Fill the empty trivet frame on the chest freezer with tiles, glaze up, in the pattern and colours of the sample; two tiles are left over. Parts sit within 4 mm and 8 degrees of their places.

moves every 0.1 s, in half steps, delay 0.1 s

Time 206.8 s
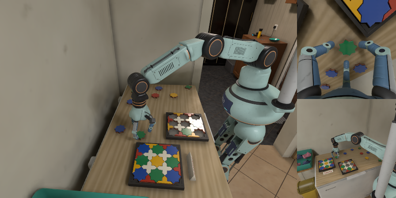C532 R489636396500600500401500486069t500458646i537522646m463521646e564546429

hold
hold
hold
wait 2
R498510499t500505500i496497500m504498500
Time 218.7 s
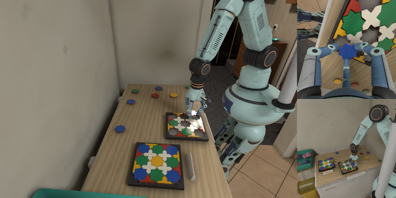C532 R559631426500600500400500509046t500470646i527516647m473515646e597493445

R508510498i495495498
hold
hold
hold
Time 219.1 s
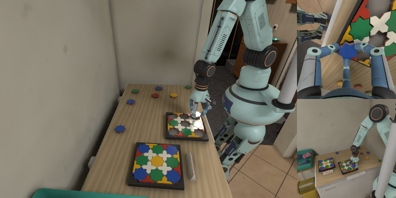C532 R563633425500600500400500509046t500469646i527515647m473515646e597493444

hold
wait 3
R502502501
R502504501497500501500
R500506500
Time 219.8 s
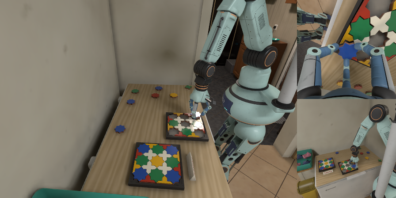C532 R563633425500600500400500509046t500469646i527515647m473516646e597493444

R500506500
R500508500
R500508500
R500506500
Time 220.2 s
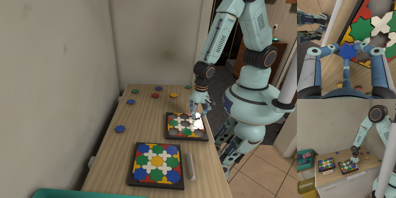C532 R563635425500600499400500509046t500469646i527515647m473516646e596493443

hold
Rm504496499
hold
hold
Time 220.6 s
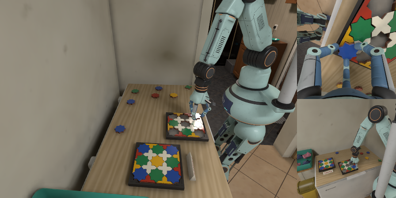C532 R563635425500600499400500509046t500469646i527515647m473515646e595494443

R500502500t500502499i497498499m502498499
Rt500501500i500500501m500501500
Rt500498500i502501500m498502500
Rt500497500i504502500m497502500
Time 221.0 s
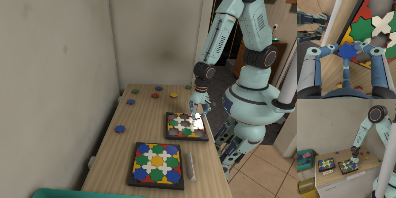C532 R563635425500600499400500509047t500468646i528515647m472515646e595494443

Ri503502500
hold
R500500500i502501500m498501500
Rm498501500
Rm499501500
hold
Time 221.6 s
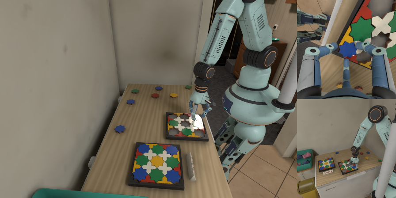C532 R563635425500600499400500509054t500466646i531517646m469517646e595494443

hold
R500492500t500493500i506504500m494503500
R498484503t500492500
R491486527500504500500m495503501
R482492555500510500500
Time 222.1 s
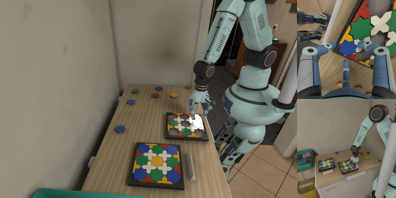C532 R563633426500600499400500509066t500459646i536520646m465520646e596493444

R476498578500512500500
R469500593502512501500
R468500599502512501500
R468500599502512501500
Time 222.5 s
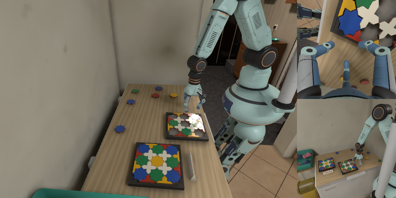C532 R558633444500600499402500518069t500458646i537521646m463521647e595492453

R469500598502510501500
R467500597502510501500
R466500598502512501500
R468500599503512499500
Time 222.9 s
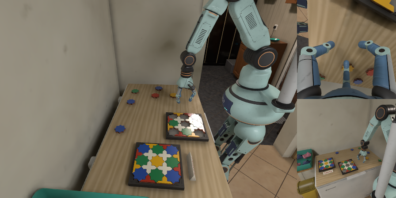C532 R551633465499600499404500526069t500458646i537521646m463521647e592493464

R469502598503512499500
R468506595502512501500
R475512576502508501500
R484516551502504501500
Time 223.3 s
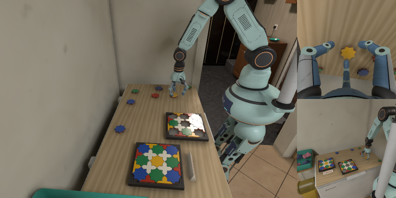C532 R544633486500600499406500535069t500458646i537521646m463521647e589496475

R493516524502502501500
R499514506
hold
hold
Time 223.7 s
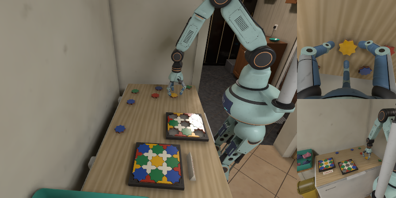C532 R543637491499600500407500536069t500458646i537521646m463521647e586499479

hold
hold
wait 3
R500510500t500505500i496498500m505498500
R500518500499500497500
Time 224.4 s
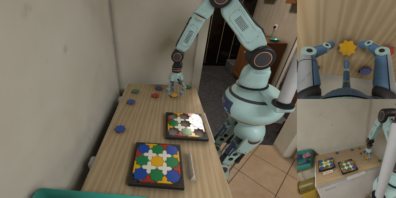C532 R543637490499600500407499536069t500458646i537521646m463521647e586499479

R500522500t500505500i496498500m505497500
R499518502t500505500i496498500m505497500
Rt500505500i496498500m505497500
R500502500t500505500i496498500m505497500
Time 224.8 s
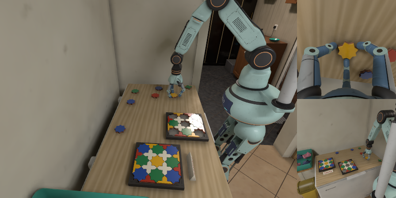C532 R543641491501600500407501536055t500465646i532518646m470518647e583502480

Rt500505500i496498500m505497500
Rt500505500i496498500m505497500
Rt500499500i496497500m501499499
Rt500502499i496498499m505497498
Rt500505498i495497498m507496497
